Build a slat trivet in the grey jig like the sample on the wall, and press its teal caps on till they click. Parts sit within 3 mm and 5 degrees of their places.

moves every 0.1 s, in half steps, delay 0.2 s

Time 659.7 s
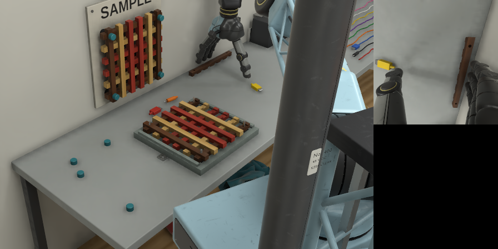C534 R542694640500600500423500564152t500407676i530591678m500591678r470591678e564594530

R502504499499500498500
R506498494
R509496488496500498500
R515494482495500496500
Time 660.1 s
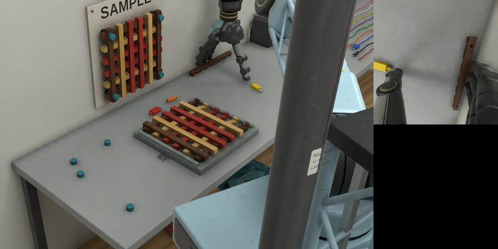C534 R542696640500600501423500564152t500407676i530591678m500591678r470591678e564595530

R518496476497500495500
R521496469498500497500
R527496463e534450492
R528496465497500499500e535456489
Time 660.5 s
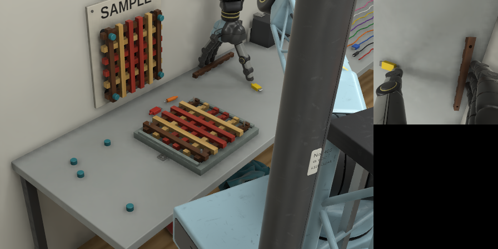C534 R545695637503600498424503564152t500407676i530591678m500591678r470591678e565591530

R526498469
R520498475
R515500482r500499500
R508500491
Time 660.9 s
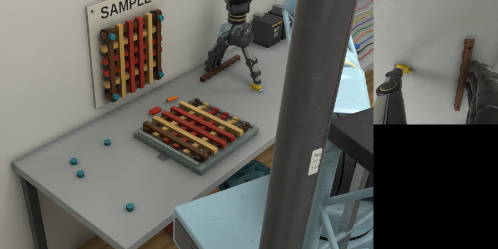C534 R550695629504600497424504564152t500407676i530591678m500591678r470591678e571581527

R502500496
R501500497
hold
hold
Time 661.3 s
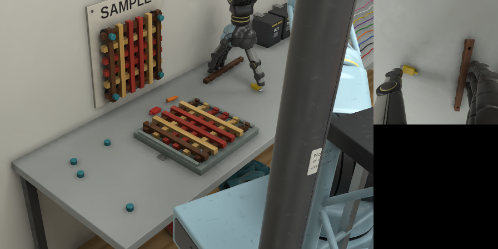C534 R552695627503600497424504564152t500407676i530591678m500591678r470591678e574578526

hold
R496492505t500502500i500498500m500498500
R489486509t500505500i500495500m500495500
R485482511t500508500i500492500m500492500
R482484513503498501500t500510500i500490500m500490500
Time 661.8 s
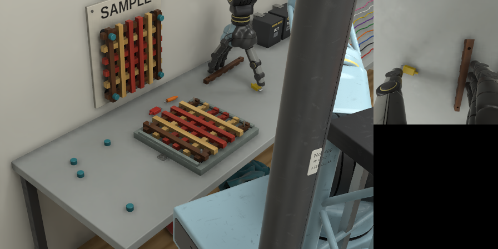C534 R552694627503600497424505564152t500408676i530590678m500590678r470591678e573578526

R473490518504496502500t500510499i500490499m500490499
R460496523505496504500t500509499i500490499m500490499
R450502529505496509500t500507500i500490500m500490500
R449506532507496508500t500506500i500490500m500490500
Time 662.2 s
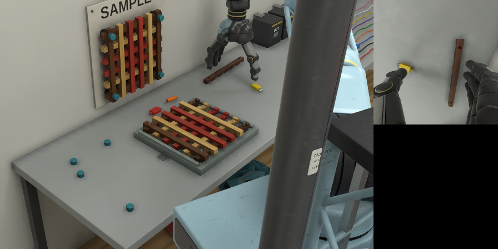C534 R548691630503600498423503563136t500419676i530578678m500578678r470591678e571579527

R461508525506496506500t500505500i500489500m500489500
R474510515t500505500i500489500m500489500
R491504508t500506499i500489500m500489500
R498500501501500502500t500506499i500489500m500488500
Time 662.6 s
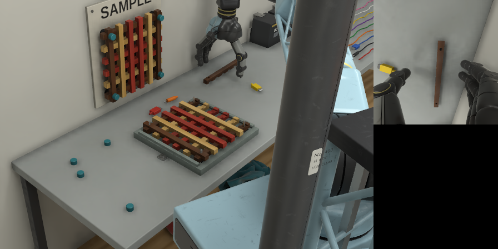C534 R538692636498600502421497561115t500427676i530565678m500565678r470591678e566586529

R499500498t500506500i500488500m500488500
Rt500506500i500488500m500488500
Rt500507500i500488500m500489500
Rt500507500i500488500m500489500
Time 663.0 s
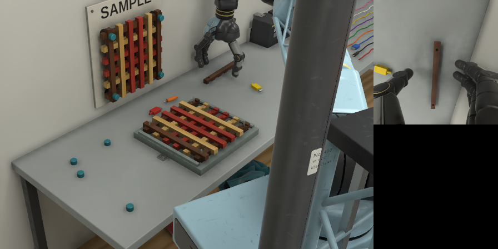C534 R537693637497600502421496561095t500433676i530552678m500551678r470591678e566587529

Rt500507500i500488500m500488500
Rt500508500i500488500m500488500
Rt500508500i500489500m500488500
Rt500508500i500489500m500489500
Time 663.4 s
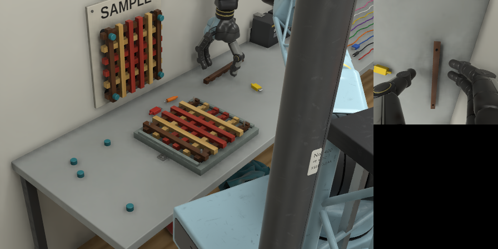C534 R537693637497600502421496561074t500440676i530537678m500538678r470590678e566587529

Rt500508500i500495500m500494500
Rt500509500i500495500m500495500
Rt500511500i500496500m500496500
Rt500512500
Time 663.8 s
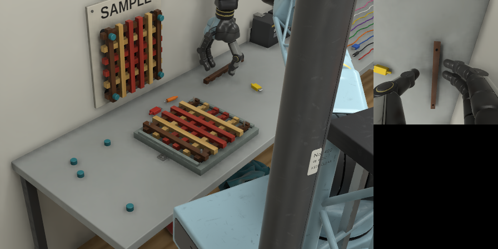C534 R537693637497600502421496561053t500449676i530525678m500525678r470590678e566587529

Rt500512500
Rt500512500
Rt500512500
Rt500512500
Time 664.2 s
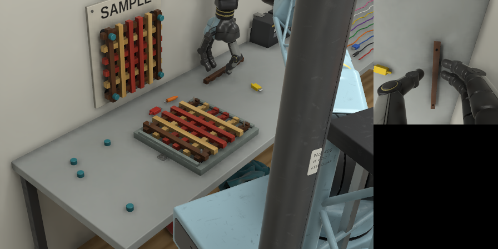C534 R537693637497600502421496561037t500461676i530521678m500521678r470590678e566587529

Rt500502500i500498500m500498500r500497501
Rt500503498i500497499m500497499r500493501
Rt500503500i500499500m500500501r500497500
Rt500505500i500501500m500501500r500496499
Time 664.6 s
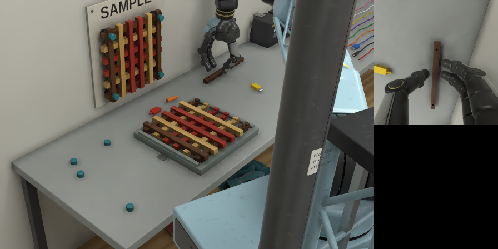C534 R537693637497600502421496561024t500473676i530521678m500521678r470590678e566587529

Rr500495499
Rr500491500
Rr500490500
Rr500490500
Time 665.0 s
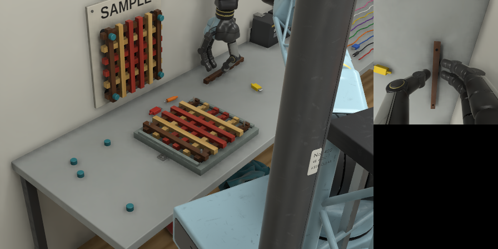C534 R537693637497600502421496561021t500476676i530520678m500520678r470583678e566587529

Rr500489500
Rr500489500
Rr500489500
Rr500489500
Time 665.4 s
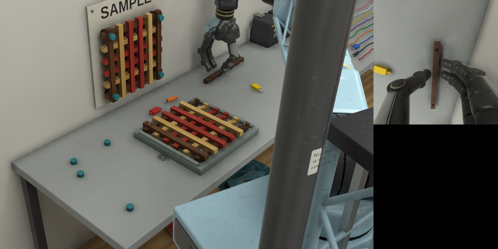C534 R537693637497600502421496561020t500477676i530520678m500520678r470570678e566587529

Rr500489500
Rr500489500
Rr500488500
Rr500488500
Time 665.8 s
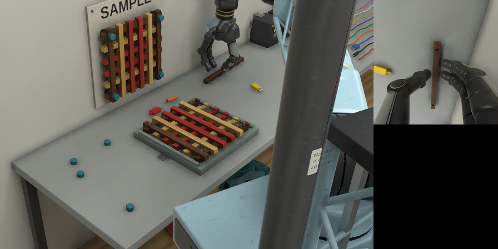C534 R537693637497600502421496561020t500477676i530520678m500520678r470556678e566587529

Rr500488500
Rr500489500
Rr500489500
Rr500488500
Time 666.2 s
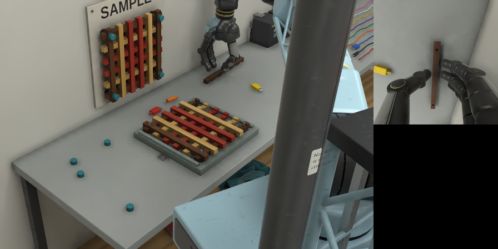C534 R537693637497600502421496561020t500477676i530520678m500520678r470542678e566587529

Rr500488500
R498500501r500488500
R495504503t500504499i500498500m500498500r500501500
R494510506t500499500i500501500m500501500r500498500
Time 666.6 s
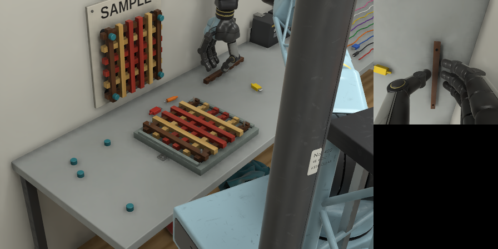C534 R537693637497600502421496561020t500477676i530520678m500520678r470528678e566587529

R492520507t500499500i500501500m500501500r500497500
R492524507i500501500m500501500
R493520504
R498514501
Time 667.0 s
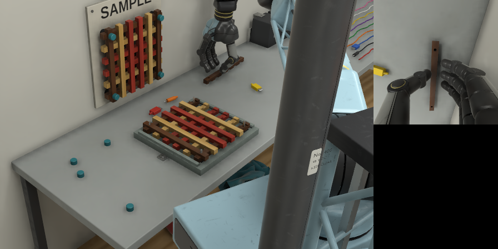C534 R536695638497600502421496561020t500478676i530521678m500520678r470524678e564590529

R500504500
hold
hold
Rt500502500i500498500m500498500r500497500
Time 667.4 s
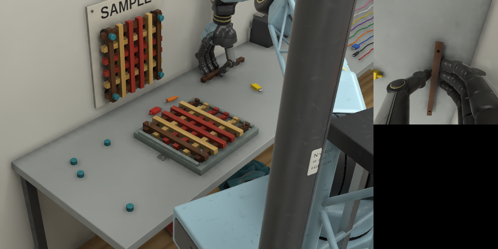C534 R535698638497600502421496561020t500477675i530521678m500521678r470521678e563593530

Rt500504500i500495500m500495500r500495500
Rr500494500
Rt500504500i500495500m500495500r500494500
Rt500499500i500501500m500495500r500494500
Rt500501500i500499500m500499500r500499500
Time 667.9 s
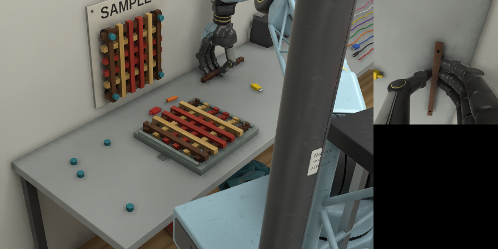C534 R535698638497600502421496561015t500479676i530518678m500517678r470517678e563593530

Rt500505498i500498499m500499499r500498498
Rt500509497i500495498m500498498r500497498
Rt500510496i500495498m500496498r500496498
hold
